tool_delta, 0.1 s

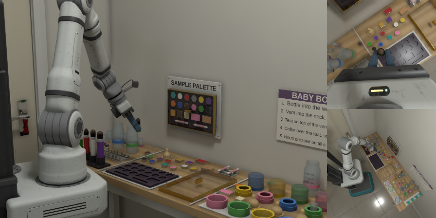R -104 457 1809, 51 84 15, 29 0 -96, 21. Base. Camera 613, 0 21 98, 100 0 0

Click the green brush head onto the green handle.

R463460459508499489479
